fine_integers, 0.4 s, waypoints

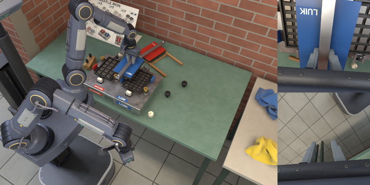R 512 -35 1041, 0 0 -100, -82 57 0, 36. L 207 532 1008, 0 0 -100, -100 0 0, 24. Base. Camera 801 -389 2096, -31 53 -79, 87 49 -1
51227,-3494,104113,14596,-27801,-31,3624,20699,53163,100782,-22170,22205,34,2373,0,0,0

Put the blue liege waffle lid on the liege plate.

51278,-3494,104089,14594,-27798,-35,3624,27825,50671,100227,-22069,22366,41,0,-24,10,-4
